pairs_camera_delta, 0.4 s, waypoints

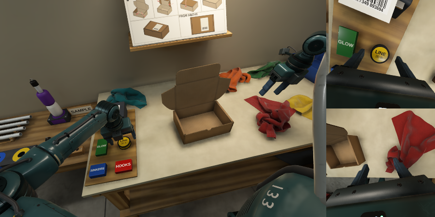R 441 -69 628, -17 64 75, 96 -8 28, 70. L -175 134 667, 4 60 80, 96 -24 14, 88. Base. Camera 600, -7 -71 -70

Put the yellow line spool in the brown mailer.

R: position x=+0 y=+0 z=+0 | L: position x=+0 y=+14 z=+12 grip=-35
